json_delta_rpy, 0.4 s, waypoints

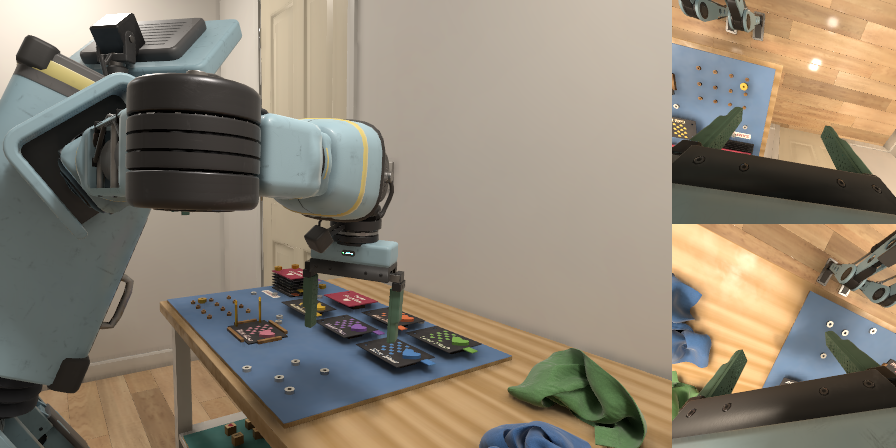R 334 -410 144, -2 5 -100, -60 80 5, 110. L 300 398 249, 0 0 -100, 0 100 0, 110. Base. Camera -22 -947 358, 52 85 -11, 85 -53 1

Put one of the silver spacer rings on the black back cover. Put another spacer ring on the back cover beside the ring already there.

{"right": {"position": {"x": -3.8, "y": 61.5, "z": -37.1}, "rotation": {"roll": 0.7, "pitch": -1.5, "yaw": 27.2}}, "left": {"position": {"x": 0.1, "y": 0.0, "z": 0.2}}}
